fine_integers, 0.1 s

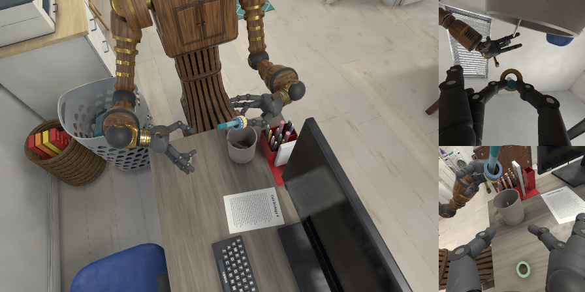R 572 -181 190, 13 86 -49, 93 -28 -23, 57, tips 0 -38 145, 23 103 129, 0 36 147, -23 102 129. L 576 21 219, 30 -95 11, 95 28 -14, 8, tips 0 13 144, 23 -87 141, 0 -13 146, -23 -78 145. Camera 1010 -177 928, -46 10 -88, 33 94 -7
57203,-18106,18966,-18511,-11965,-8585,5675,0,-3814,14463,2303,10251,12917,0,3631,14668,-2303,10234,12911,57563,2078,21868,8351,13273,-11370,823,0,1333,14426,2303,-8734,14104,0,-1261,14570,-2303,-7772,14497

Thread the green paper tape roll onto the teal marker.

56120,-19626,15609,-19809,-13225,-8199,5748,0,-3901,14465,2303,10302,12900,0,3667,14672,-2303,10203,12939,57563,2086,21872,8343,13267,-11372,0,0,-725,13480,2303,-8753,14091,0,2393,12180,-2303,-7859,14502
